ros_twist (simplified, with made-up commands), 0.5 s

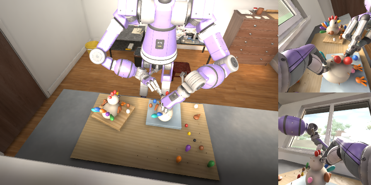R 338 29 147, 65 64 -41, 55 -1 84, 0, tips 15 39 125, 17 50 125, 7 43 70, -10 40 62. L 426 68 120, -12 0 -99, -49 87 6, 0, tips 16 -36 124, 16 -58 126, 6 -44 74, -10 -40 66. Base. Camera 911 -10 728, -69 -10 -72, -14 99 0

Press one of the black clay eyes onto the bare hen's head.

right_twist: {linear: {x: 0.017, y: 0.018, z: -0.010}, angular: {x: 0.00, y: 0.00, z: 0.00}}
right_gripper: {position: 0.000}
right_thumb: {thumb_x: 0.006, thumb_y: 0.052, thumb_z: -0.025}
right_index: {index_x: 0.010, index_y: -0.047, index_z: -0.027}
right_middle: {middle_x: 0.000, middle_y: 0.000, middle_z: -0.001}
right_ring: {ring_x: 0.000, ring_y: 0.002, ring_z: 0.000}
left_twist: {linear: {x: 0.000, y: -0.001, z: 0.000}, angular: {x: 0.00, y: 0.00, z: 0.00}}
left_gripper: {position: 0.000}
left_thumb: {thumb_x: -0.002, thumb_y: -0.001, thumb_z: 0.002}
left_index: {index_x: 0.000, index_y: 0.000, index_z: 0.000}
left_middle: {middle_x: 0.000, middle_y: 0.000, middle_z: 0.000}
left_ring: {ring_x: 0.000, ring_y: 0.000, ring_z: 0.000}
cmd_vel: {linear: {x: -0.001, y: -0.001}, angular: {z: -0.001}}
